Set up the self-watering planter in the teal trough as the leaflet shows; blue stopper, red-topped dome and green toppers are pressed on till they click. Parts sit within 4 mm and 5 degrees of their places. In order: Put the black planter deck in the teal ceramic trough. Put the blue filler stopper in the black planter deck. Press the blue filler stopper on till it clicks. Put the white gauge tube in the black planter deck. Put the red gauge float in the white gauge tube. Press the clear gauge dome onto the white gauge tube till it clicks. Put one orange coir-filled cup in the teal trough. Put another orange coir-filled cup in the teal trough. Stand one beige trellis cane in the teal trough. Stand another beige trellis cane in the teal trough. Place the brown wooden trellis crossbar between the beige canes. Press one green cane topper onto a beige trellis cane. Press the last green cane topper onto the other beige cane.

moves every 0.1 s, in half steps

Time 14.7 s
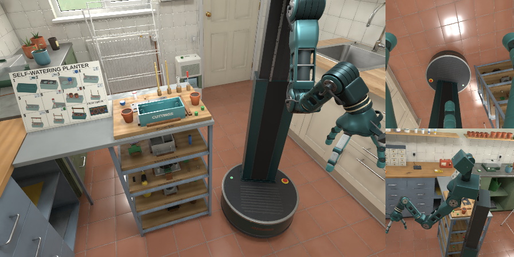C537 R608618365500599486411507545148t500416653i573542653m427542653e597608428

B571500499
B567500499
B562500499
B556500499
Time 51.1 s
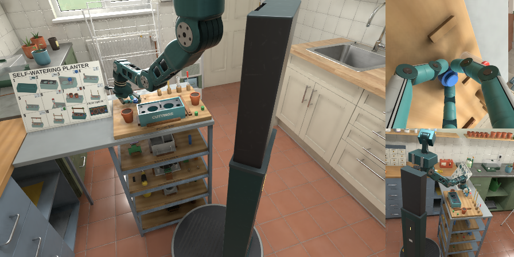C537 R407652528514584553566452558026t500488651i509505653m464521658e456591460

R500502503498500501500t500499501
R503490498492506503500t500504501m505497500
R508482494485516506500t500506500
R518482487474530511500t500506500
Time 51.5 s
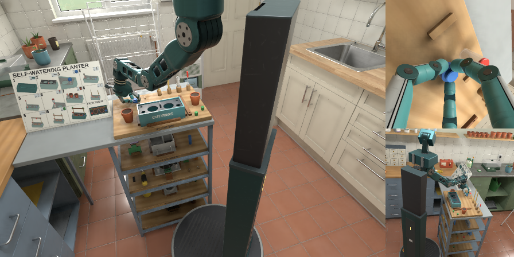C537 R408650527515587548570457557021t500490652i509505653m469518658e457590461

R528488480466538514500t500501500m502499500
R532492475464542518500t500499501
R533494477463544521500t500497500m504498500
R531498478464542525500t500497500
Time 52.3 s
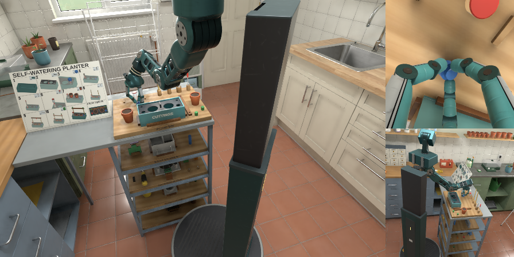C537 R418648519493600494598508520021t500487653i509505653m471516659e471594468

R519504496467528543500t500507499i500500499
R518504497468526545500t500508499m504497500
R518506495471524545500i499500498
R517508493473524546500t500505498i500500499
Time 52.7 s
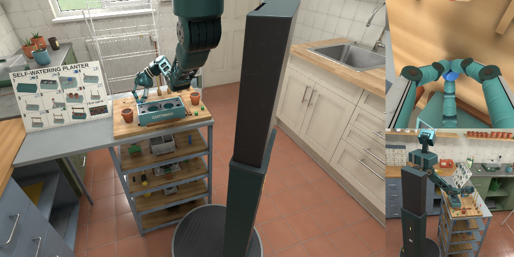C537 R421648517461589476592539497018t500492653i509505652m470517660e482598469

R517510493476524546500t500501498i500500501
R515512494481522543500t500498498i500500501
R511514495485516535500t500495500
R505516497491510521500t500494501
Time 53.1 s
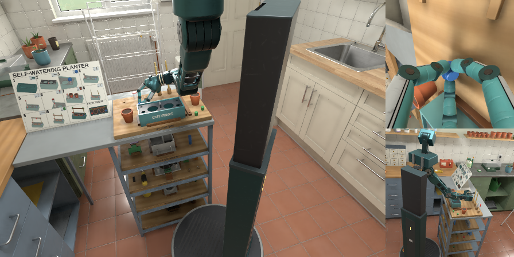C537 R423649516433569472575562477020t500490652i509505653m471517660e489602466

R500518497495506511500t500495502m505497500
R499514498t500499501
Rt500504500
Rt500509499m504498500
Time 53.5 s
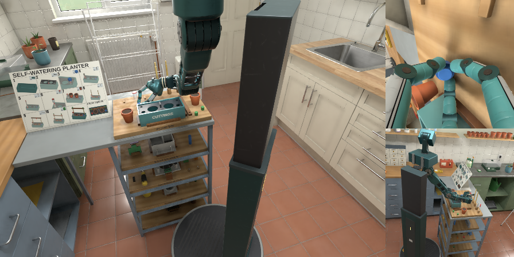C537 R424651516429565473571566473021t500484654i508505652m473515660e490601467

hold
Rt500507497
Rt500507495
Rm505497499
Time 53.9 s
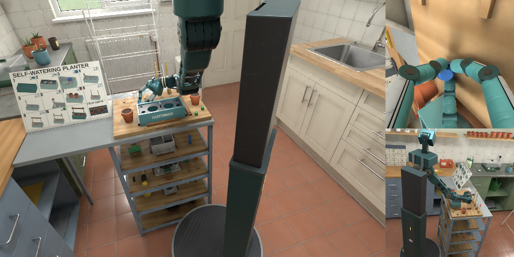C537 R424651516429565473570566473020t500488654i509505652m472516661e490601467

Rt500508494
Rt500508494
Rt500508496m506497500
hold
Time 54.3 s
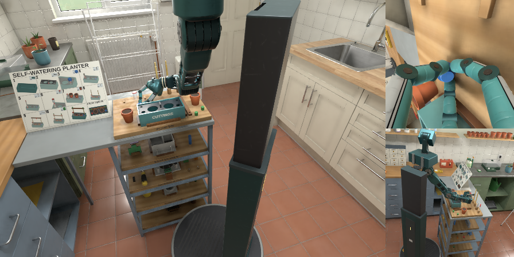C537 R424651516429565473570566473019t500490650i509505652m471517662e490601467

hold
hold
hold
hold
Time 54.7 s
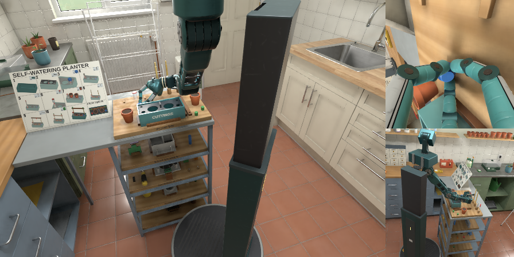C537 R424651516429565473570566473018t500491651i509505652m471517662e490601467

hold
hold
hold
hold
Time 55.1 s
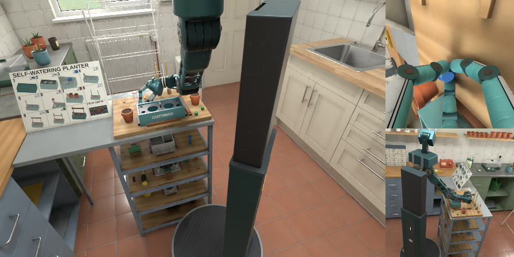C537 R424651516429565473570566473018t500491651i509505652m471517662e490601467

hold
hold
hold
hold
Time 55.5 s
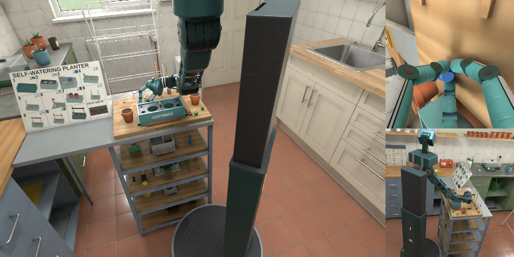C537 R424651516429565473570566473018t500491651i509505652m471517662e490601467

hold
hold
hold
hold
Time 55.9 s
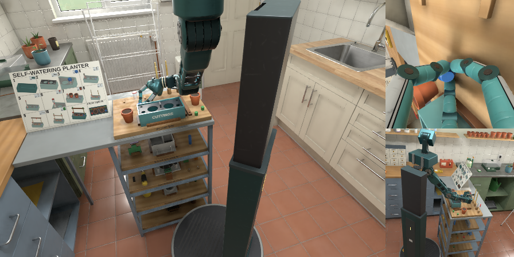C537 R424651516429565473570566473018t500491651i509505652m471517662e490601467

hold
hold
hold
hold
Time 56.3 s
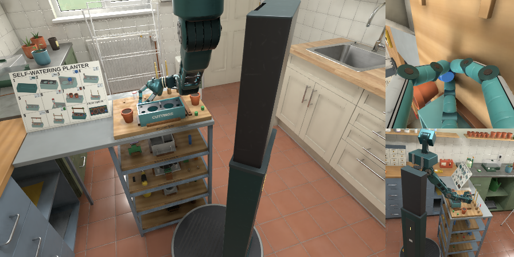C537 R424651516429565473570566473018t500491651i509505652m471517662e490601467

hold
hold
R501506494510496508500t500499501
R504506492519494516500
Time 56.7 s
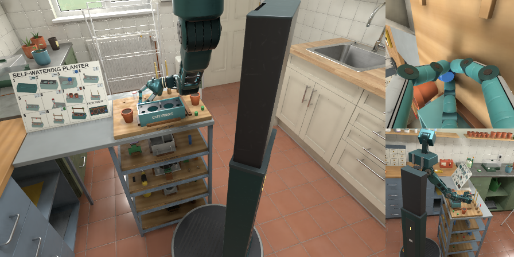C537 R424651516428564474569568475019t500490651i509505652m471517662e490602467

R507504493522494521500t500500501m506497499
R505504494520494518500t500502500m504498500
R502504496514496510500m503498500
R500506497507498503500m502498500
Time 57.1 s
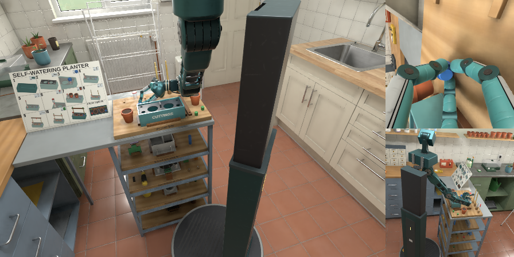C537 R425650515420557479560579486019t500488653i509505652m473516662e492601467

Rm501498500
Rm501498499
Rt500502499m495503500
Rt500503499m497501500
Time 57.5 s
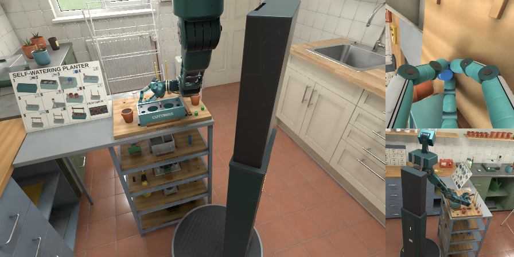C537 R425650515420556480560579486019t500488653i509505652m473516662e492602467

Rt500505498m497501500
Rt500505498
Rt500505498
Rt500503498m497501499
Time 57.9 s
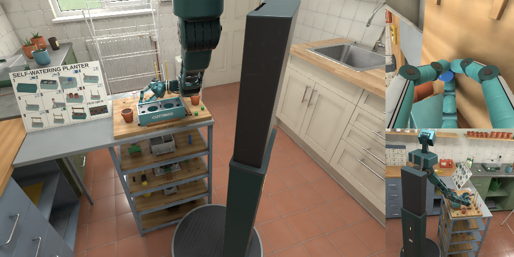C537 R424650516420556480559579486018t500491652i509505652m471517662e492601467

Rt500502499
Rt500500499
Rt500499501m497501500
Rt500497501m497501499
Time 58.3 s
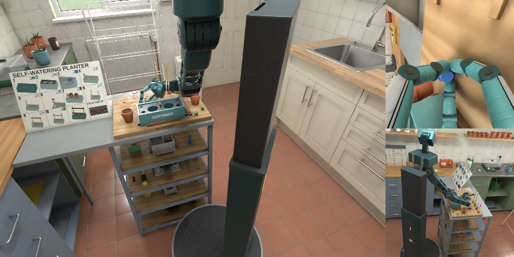C537 R424650516420557480560579486019t500490652i509505652m471517661e492602467

Rt500498501
Rt500499501
Rt500501500
Rt500503500m497501499
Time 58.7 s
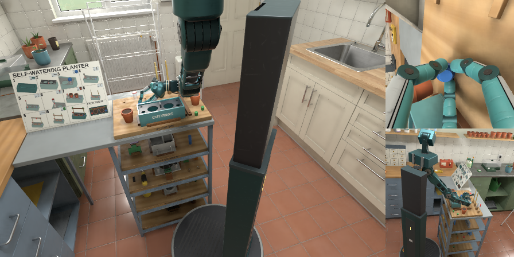C537 R424651515420557480560579486021t500488654i509505652m470517659e492602467

Rt500504499
Rt500505498
Rm497502499
Rt500502497m496502500
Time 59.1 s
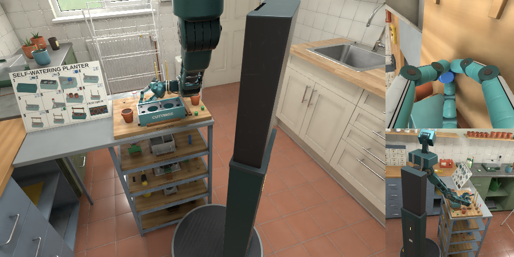C537 R425651515420557480560579486020t500491652i509505652m469518658e492602467

Rt500500498m494503500
Rt500498499m494504501
Rt500496501
Rt500496502m494504501
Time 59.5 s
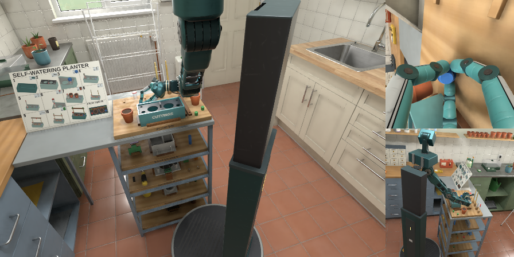C537 R425651516420557480560579486022t500490651i509505652m468519658e492602467

Rt500499501
Rt500501501
hold
hold
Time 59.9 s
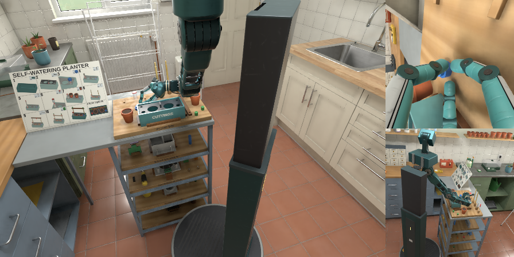C537 R425651516420557480560579486023t500489653i509505652m468519658e492602467

hold
hold
Rm494504501
hold
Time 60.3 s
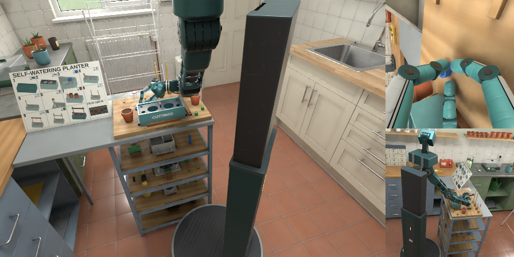C537 R425651516420557480560579486022t500489653i509505652m468519658e492602467

hold
hold
hold
hold
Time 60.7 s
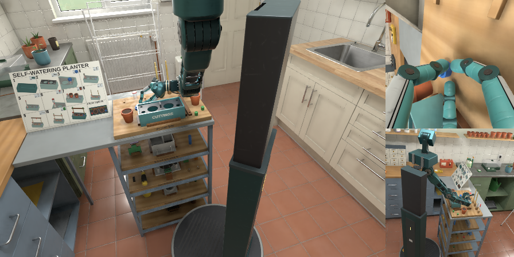C537 R425651516420557480560579486023t500489653i509505652m467519658e492602467

hold
hold
hold
hold
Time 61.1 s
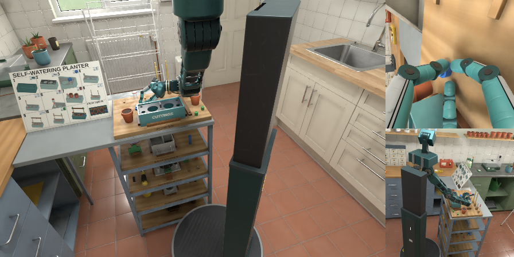C537 R425651516420557480560579486023t500489653i509505652m467519658e492602467

hold
hold
hold
hold
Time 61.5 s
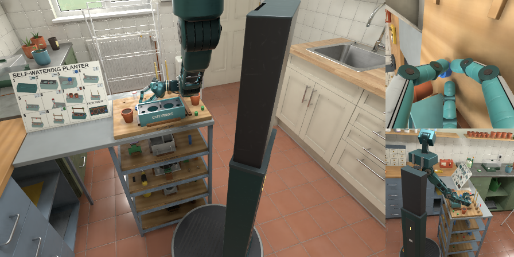C537 R425651516420557480560579486023t500489653i509505652m467519658e492602467

R498494497499500491500t500495500i505503500m521488494
R498482497496502481500t500490500i509505500m520489492
R494470495492506471500t500485500i513508500m512493493
R489468491490510465500t500484500i515509501m494504498
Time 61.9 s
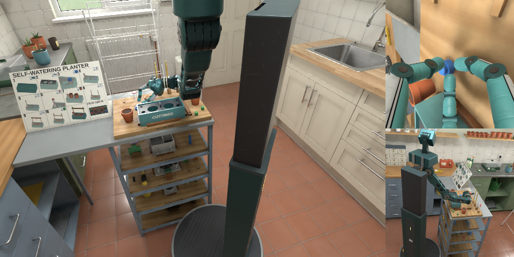C537 R424648515427565479568571482021t500480653i516509652m484509652e492606462

R481474484491512462500i511506500m489506501
R476484480491514462500m491505501
R471490476490516461500
R471490476491516460500
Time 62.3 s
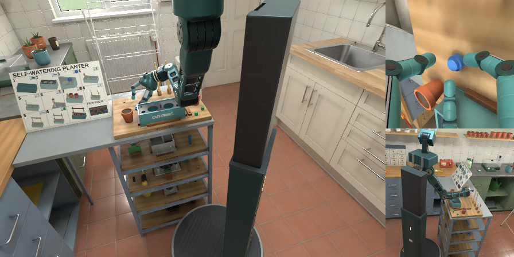C537 R421644511445581480582549471045t500469653i527515652m474515652e488609455

R471490476492518461500
R474492477495518462500
R475494478496516466500
R480496482497512471500
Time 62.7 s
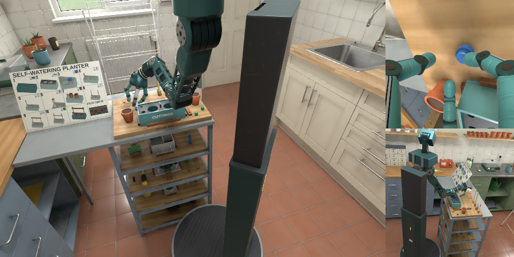C537 R416643507466592482588525459046t500469653i527515652m473516652e481609453

R486504488498508480500
R493512493499506488500
hold
hold
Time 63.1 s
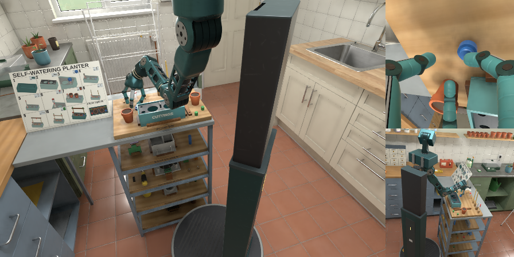C537 R414645505475595483588515455046t500469653i527515652m473516652e478608452

R500500500
hold
hold
hold
